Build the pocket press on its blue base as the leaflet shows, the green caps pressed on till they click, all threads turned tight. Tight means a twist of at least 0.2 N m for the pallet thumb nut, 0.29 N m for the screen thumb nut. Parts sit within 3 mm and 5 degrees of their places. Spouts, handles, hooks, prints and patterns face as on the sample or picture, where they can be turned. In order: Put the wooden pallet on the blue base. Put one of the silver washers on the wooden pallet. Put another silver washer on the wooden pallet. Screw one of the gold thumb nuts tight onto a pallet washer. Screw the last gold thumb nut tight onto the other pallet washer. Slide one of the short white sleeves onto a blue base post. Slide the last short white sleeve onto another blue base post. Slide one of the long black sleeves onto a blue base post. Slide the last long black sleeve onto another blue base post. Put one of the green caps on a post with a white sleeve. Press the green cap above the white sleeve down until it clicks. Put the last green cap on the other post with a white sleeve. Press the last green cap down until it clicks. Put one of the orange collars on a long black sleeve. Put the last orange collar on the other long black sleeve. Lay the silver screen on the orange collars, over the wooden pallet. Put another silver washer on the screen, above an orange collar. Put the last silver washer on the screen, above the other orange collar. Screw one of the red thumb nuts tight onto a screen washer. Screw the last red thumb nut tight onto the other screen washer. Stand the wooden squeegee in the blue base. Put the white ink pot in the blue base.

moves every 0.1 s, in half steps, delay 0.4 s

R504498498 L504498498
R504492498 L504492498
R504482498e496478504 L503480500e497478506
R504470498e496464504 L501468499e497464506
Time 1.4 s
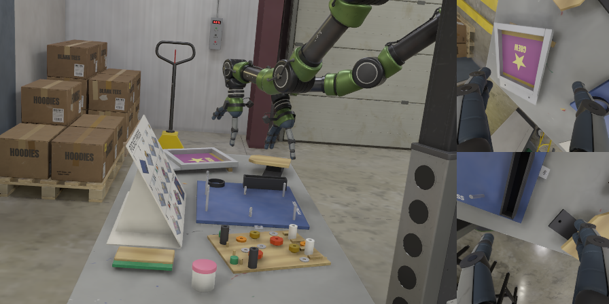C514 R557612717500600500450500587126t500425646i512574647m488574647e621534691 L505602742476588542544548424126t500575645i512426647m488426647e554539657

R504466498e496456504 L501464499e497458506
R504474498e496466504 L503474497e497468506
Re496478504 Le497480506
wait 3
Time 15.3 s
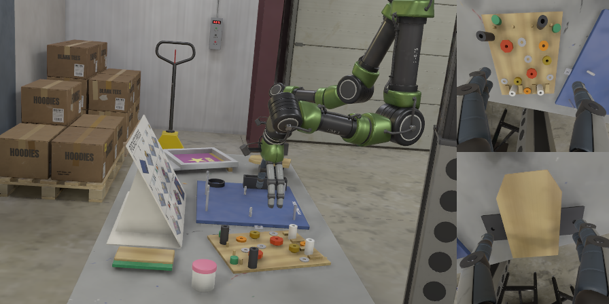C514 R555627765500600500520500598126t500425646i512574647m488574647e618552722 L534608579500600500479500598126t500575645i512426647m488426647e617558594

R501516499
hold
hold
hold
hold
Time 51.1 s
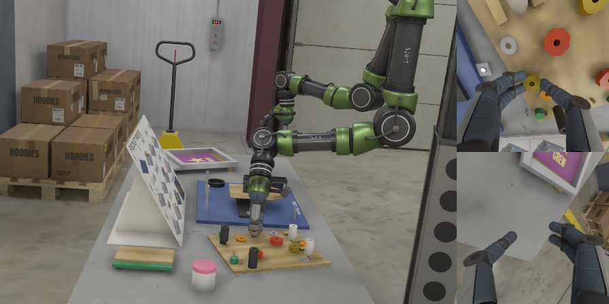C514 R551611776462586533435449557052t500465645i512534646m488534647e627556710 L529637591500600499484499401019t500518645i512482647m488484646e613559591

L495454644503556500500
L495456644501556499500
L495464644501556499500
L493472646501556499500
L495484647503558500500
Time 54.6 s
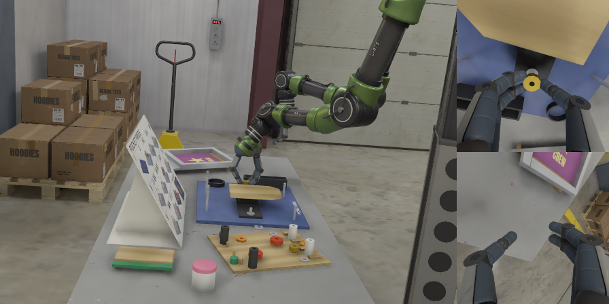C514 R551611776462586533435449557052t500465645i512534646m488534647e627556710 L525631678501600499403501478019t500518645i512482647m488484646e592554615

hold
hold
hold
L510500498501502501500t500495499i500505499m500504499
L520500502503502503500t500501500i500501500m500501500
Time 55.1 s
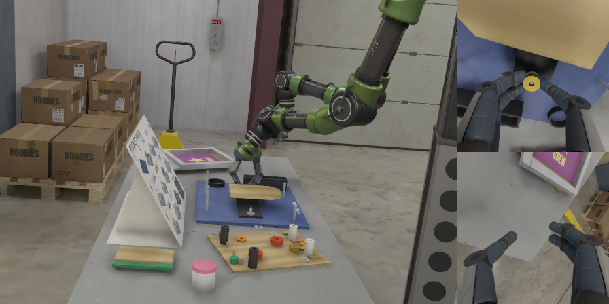C514 R552611776462586533435449557052t500465645i512534646m488534647e627556710 L525635678501600499403501478019t500518645i512482647m488484646e592554616

L526500519t500501500i500498500m500498500
L530500535t500501499i500496500m500496500
L541500542t500500499i500494500m500495500
L556500534t500501499i500492500m500490500
L564500506t500500498i500493500m500491500
L562500476t500499498
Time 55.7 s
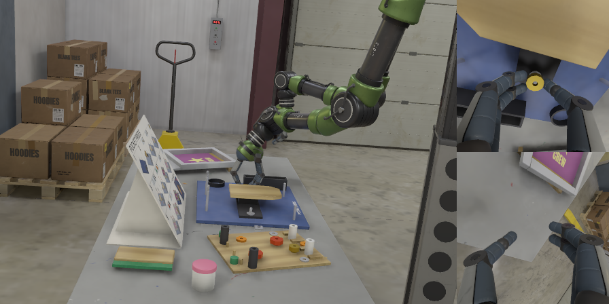C514 R551611776462586533435449557052t500465645i512534646m488534647e627556710 L527635679500600500402500478025t500525646i512482647m488483646e593554615

L540500447
L510502429
L476502438
L450504460t500505502
L443502496t500507502
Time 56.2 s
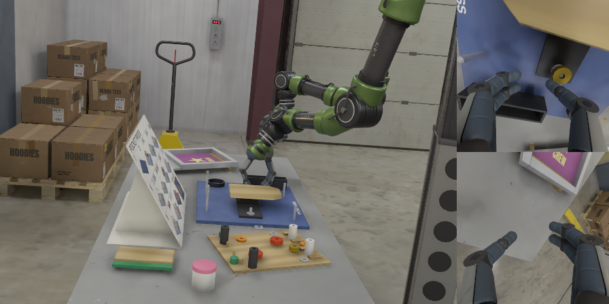C514 R552612776462586533435449557052t500465645i512534646m488534647e627557710 L536635683499600500402499479038t500528645i512473647m488473646e596555615

L445500525t500508502
L469500547
L493498557t500503501
L525498549
L547496531t500498500
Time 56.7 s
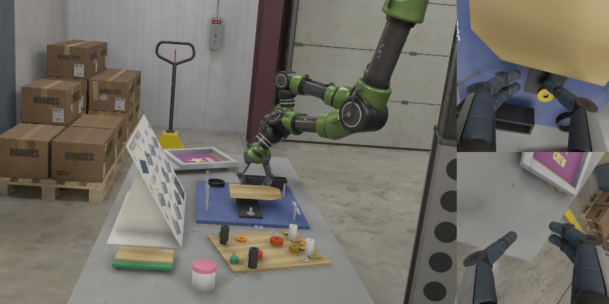C514 R551611775462586533435449557052t500465645i512534646m488534647e627556710 L532635674500600500402500478039t500528645i512472647m488472646e597556610

L558498503t500497500
L557498475t500494499
L537500447t500493499
L511504428t500493499
L477504434
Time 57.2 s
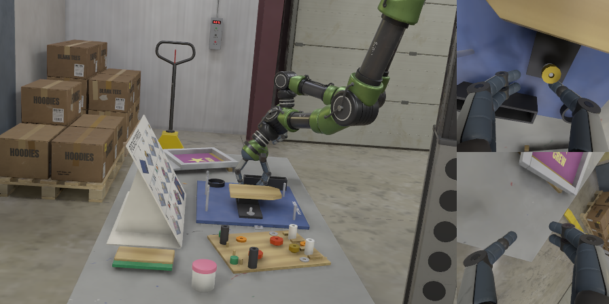C514 R551611776462586533435449557052t500465645i512534646m488534647e627556710 L532635684500600500402500479046t500535646i512472647m488472646e593554617

L452504457t500504501
L442502491t500506501
L445500522t500509501
L464500546t500509501
L489496561t500507501
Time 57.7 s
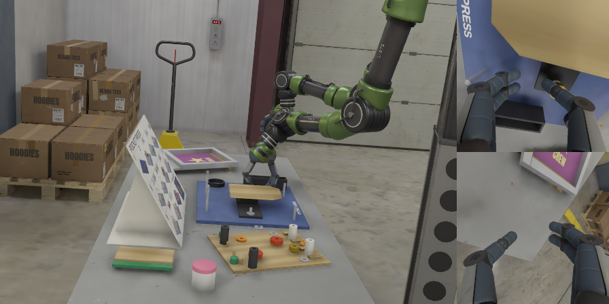C514 R552611776462586533435449557052t500465645i512534646m488534647e627556710 L536635676499600500402500479033t500522644i512472647m488472646e599556609

L522498555
L547496534
L558498503t500498500
L557498477t500497500
L545500468t500495500
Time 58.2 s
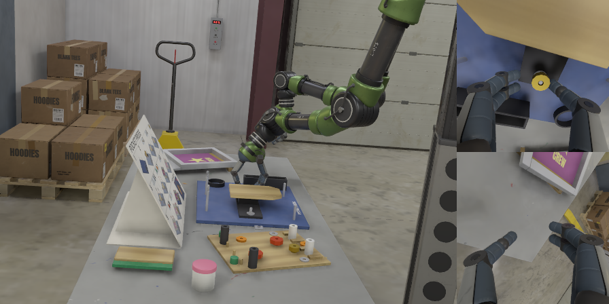C514 R551611776462586533435449557052t500465645i512534646m488534647e627556710 L529636681500600500402500478044t500533646i512472647m488472646e593554615

Lt500494500
Lt500498500
hold
Lt500501500
hold
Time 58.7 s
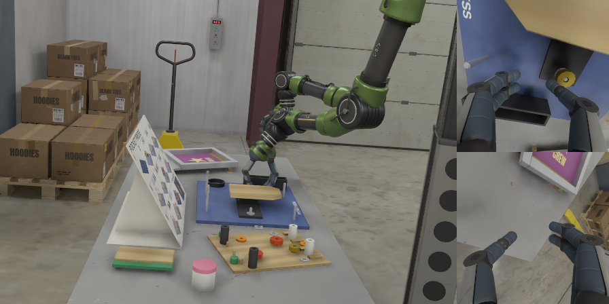C514 R552611776462586533435449557052t500465645i512534646m488534647e627556710 L538635682499600500402499479040t500529646i512472647m488472646e597555614

L498500496t500503500
L491498478
L481496459t500504500
L462496456
L448498467t500507501
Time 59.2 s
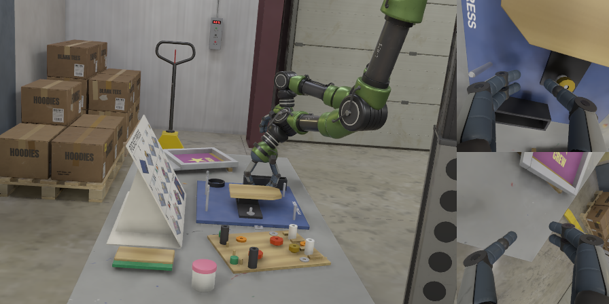C514 R551611776462586533435449557052t500465645i512534646m488534647e627556710 L539635680500600500402500478038t500527645i512472647m488472646e598556612

L443500496t500509502
L447500524t500512502
L467498546t500510502
L490496557
L521498548t500500501
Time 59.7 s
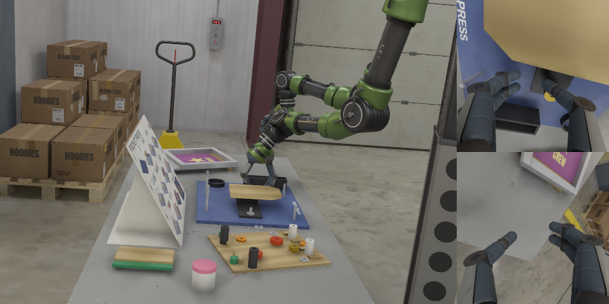C514 R552611776462586533435449557052t500465645i512534646m488534647e627556710 L534635674500600500402500478034t500524644i512472647m488472646e598556609

L543496530t500496500
L557498502t500494499
L555498475t500493499
L536502448t500492498
L510504429t500493498
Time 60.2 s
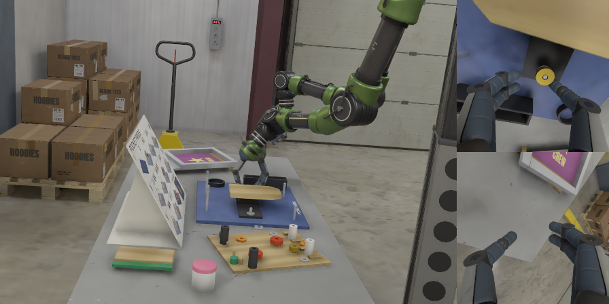C514 R551612776462586533435450557052t500465645i512534646m488534647e627556710 L530635683500600500402500478046t500535646i512472647m488472646e593554617

L477504437t500499500
L454502459t500503501
L446502493t500506502
L450502521t500509502
L467500546t500510502
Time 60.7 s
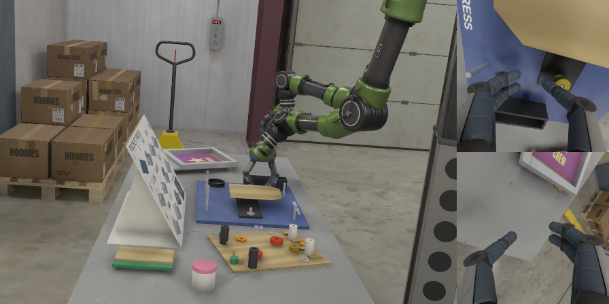C514 R552611776462586533435449557052t500465645i512534646m488534647e627556710 L537635678499600500402500479034t500523644i512472647m488472646e598556611

L489496561t500509502
L520496555
L543496536t500499500
L557498504t500497500
L555498475t500495499
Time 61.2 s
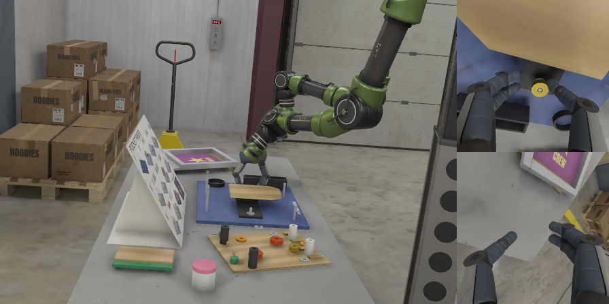C514 R551611775462586533435449557052t500465645i512534646m488534647e626556710 L529636678500600500402500478043t500532646i512472647m488472646e595555613

L536500448t500493499
L510504429t500493499
L477504434t500498500
L454504459t500503501
L443502493t500506501
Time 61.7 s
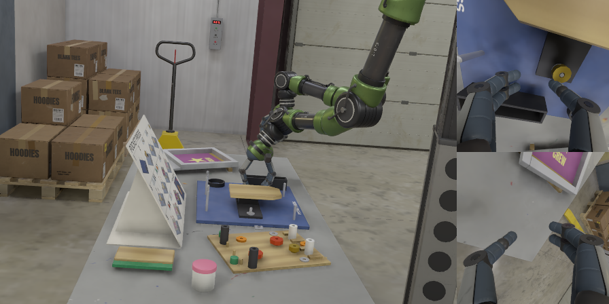C514 R552612776462586533435449557052t500465645i512534646m488534647e627557710 L536635684499600501402500480043t500533646i512472647m488472646e595555616

L447502521t500509502
L466500545t500510502
L489496561t500508501
L521496553
L542496537t500498499
